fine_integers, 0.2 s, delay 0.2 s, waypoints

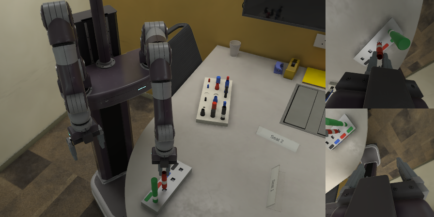R 342 -264 318, 0 0 -100, 0 -100 0, 94. L 466 -19 153, -1 -2 -100, -54 -84 2, 18. Base. Camera 1148 -443 1184, -64 40 -65, 54 84 -1
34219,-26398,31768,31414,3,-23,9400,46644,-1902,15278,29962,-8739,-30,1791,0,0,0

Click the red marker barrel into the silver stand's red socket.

34203,-26393,31772,31406,2,-7,9400,46640,-1914,15340,30051,-8528,-50,0,1,7,-1
